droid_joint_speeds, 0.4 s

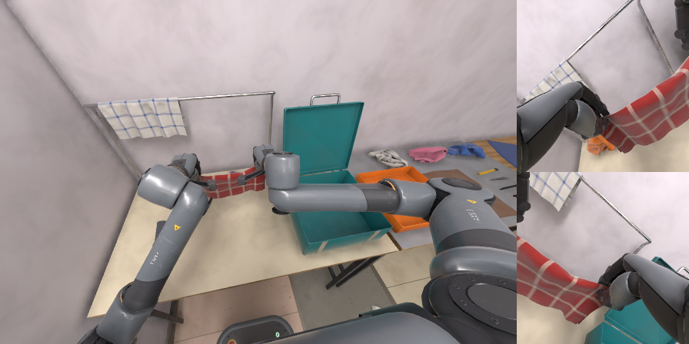R joints 47 61 -63 133 11 -80 85, 549 -92 275, 33 1 -94, 94 1 33, 0, tips 18 44 121, 24 58 124, 6 56 123, -13 52 121. L joints 13 16 -29 129 -13 -85 36, 546 119 276, 34 1 -94, -94 -1 -34, 0, tips 17 -43 121, 24 -57 124, 6 -57 124, -14 -62 120. Torso joints 725. Base. Head -10 45. Camera 130 -14 682, 70 -12 -71, -17 -98 0

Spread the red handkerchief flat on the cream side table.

[-0.16, -0.10, -0.15, -0.05, -0.12, 0.01, 0.05, 1.00, 0.000, 0.000, 0.000, 0.000, 0.000, 0.000, 0.000, 0.000, 0.000, 0.000, 0.000, 0.000, -0.25, 0.06, -0.06, -0.01, 0.03, 0.08, 0.04, 1.00, 0.000, 0.000, 0.000, 0.000, 0.000, 0.000, 0.000, 0.000, 0.000, 0.000, 0.000, 0.000, 0.000, 0.000, 0.000, 0.000, 0.00, 0.00]
